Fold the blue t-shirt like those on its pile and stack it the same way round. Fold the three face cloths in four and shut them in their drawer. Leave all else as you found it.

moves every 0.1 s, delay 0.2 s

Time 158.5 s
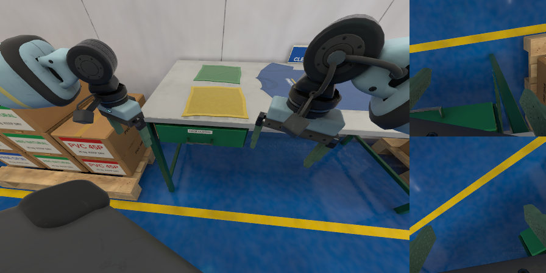C544 R544566303499600500411499546110e600523249 L446578327500600500412500547110e375534300 E527545

hold
E490498
E465492
E431484
E400477
E381473
E380473
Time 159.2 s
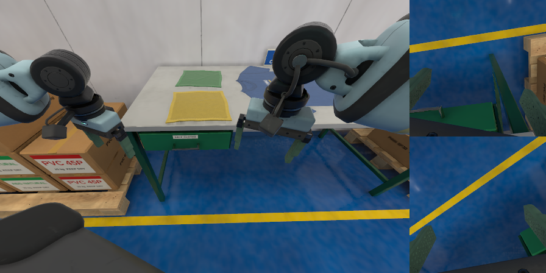C541 R531567309499600500405499530110e595524265 L430578316500600500405500531110e365535277 E518542

E398477
E431484
hold
hold
hold
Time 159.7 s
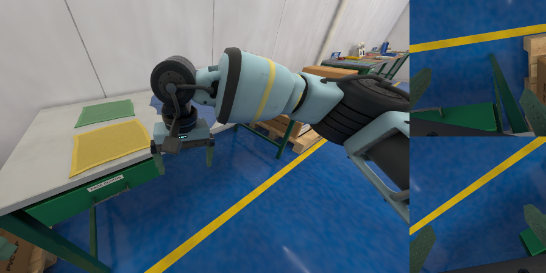C534 R486569312499600500403499477110e563526307 L396581266500600500403500478110e360537199 E487535

hold
hold
hold
R520502500
R540505499
R549506499
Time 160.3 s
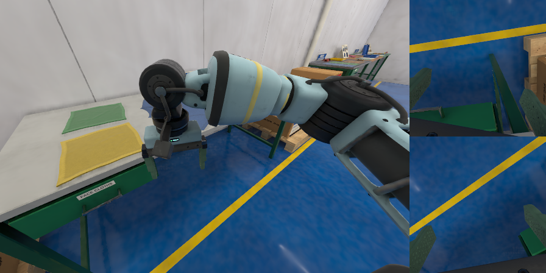C534 R484570312499600500404499474110e561526309 L395581263500600500403500475110e361538195 E485535

R548505499
R547505499
R547505499e546505491
R547505499e546504487
R547505499e545505484
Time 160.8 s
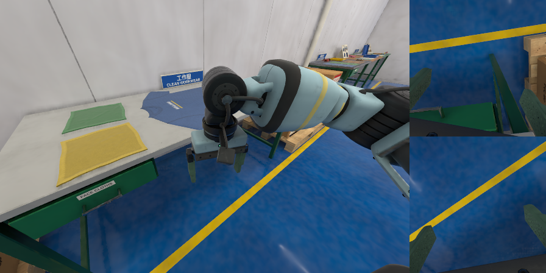C534 R513573311499600500403499474110e590530306 L395581263500600500403500475110e361538195 E485535

R547506499e544507481
R547506499
R547505499
R547505499
R547505499
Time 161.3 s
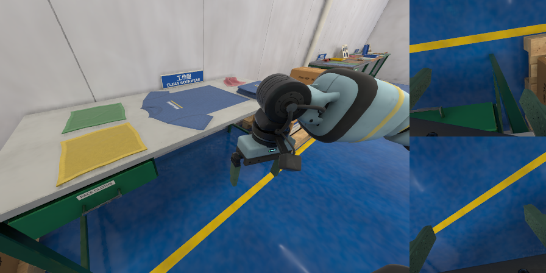C534 R536575311499600500403499474110e610533298 L395581263500600500403500475110e361538195 E485535

R547505499
R547505499
R547505499e531505464
R547505500e528504463
R543505500
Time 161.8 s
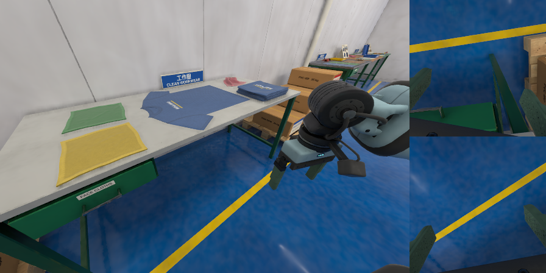C534 R561578310499600500403499474110e630539281 L395581263500600500403500475110e361538195 E485535

R526503499
R509501500
hold
hold
hold
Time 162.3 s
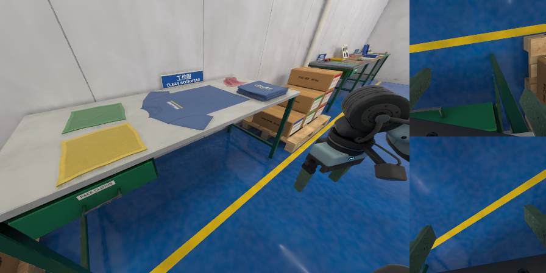C534 R576580310499600500403499474110e640541267 L395581263500600500403500475110e361538195 E485535

R500496500 L500497500
R500491500e499496500 L500491500e499497501
R500486500e498493501 L500485500e500495502
R500484500e499494502 L500485500e500495502
R500490500e498498501 L500491500e499498501
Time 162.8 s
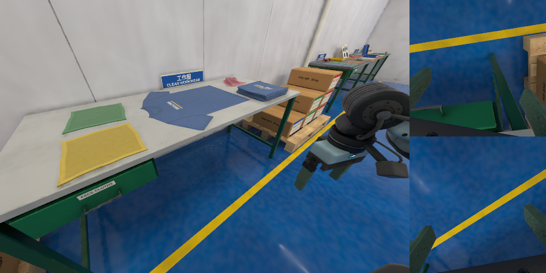C534 R576578311499600501403500474110e639541268 L395579264500600500403500475110e361538196 E485535

R500495500e499499500 L500495500e499499501
R500496500e499497499 L500496500e499497500
R500492500e499494500 L500492500e500493500
R500490500e499492500 L500489500501500500500e500492500
R500490500e499492499 L500490500e500492500
